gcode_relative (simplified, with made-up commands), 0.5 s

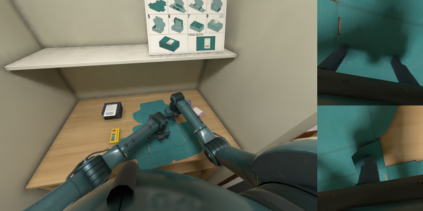R 553 -223 36, 16 1 -99, 2 -100 0, 0. L 431 -97 15, 9 1 -100, 5 -100 0, 99. Base. Head -14 43. Camera 107 -18 607, 71 -17 -68, -24 -97 0

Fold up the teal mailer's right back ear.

T1 G91 G1 X0.1 Y0.4 Z0.6 A-0.1 B-0.2 C0.0 S0.0
T2 G91 G1 X0.0 Y0.0 Z0.0 A0.0 B0.0 C0.0 S100.0
